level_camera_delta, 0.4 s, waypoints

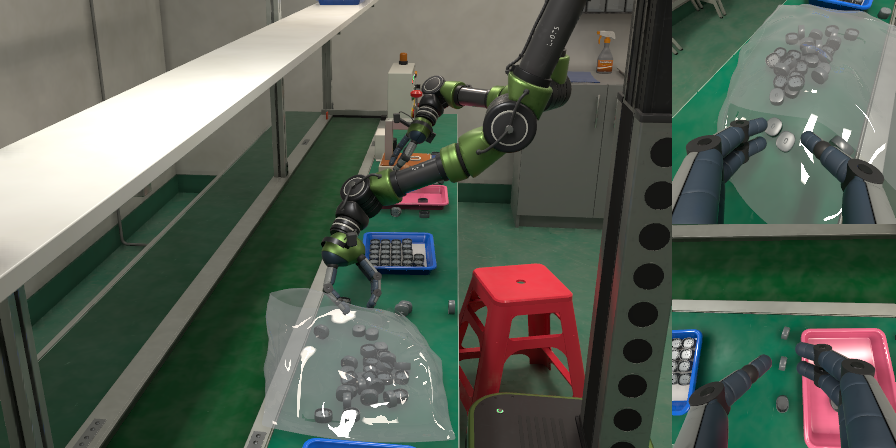R 163 597 2020, -52 85 1, 2 0 100, 26, tips 0 -22 145, 12 21 147, -12 21 147. L 33 684 1336, 24 74 -62, -96 9 -26, 36, tips 0 27 146, 12 -26 147, -12 -26 147. Base. Camera 749, -1 36 93, 100 2 0

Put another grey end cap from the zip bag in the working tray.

R501500500500500500501t500500500i500500500m500500500 L497500495500504490500t500500500i500500500m500500500 B500500500
